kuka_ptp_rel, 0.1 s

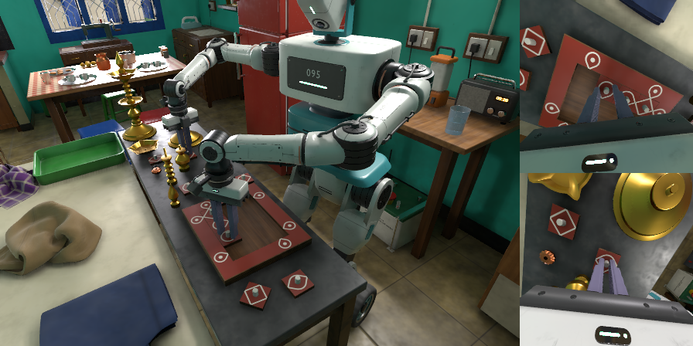R joints 85 92 -98 113 -95 77 -66, 338 -463 28, 0 0 -100, -100 4 0, 12. L joints 83 8 -90 68 -96 86 -100, 526 19 41, 0 1 -100, 35 -94 0, 30. Torso joints 334. Base. Camera 885 550 634, -57 -62 -55, -71 70 -5

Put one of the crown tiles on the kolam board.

R: PTP_REL {A1 1.13, A2 0.44, A3 1.91, A4 0.47, A5 1.15, A6 2.86, A7 -0.13}
R: GRIP(8.9)
L: PTP_REL {A1 0.56, A2 1.48, A3 0.31, A4 1.56, A5 0.41, A6 0.59, A7 0.03}
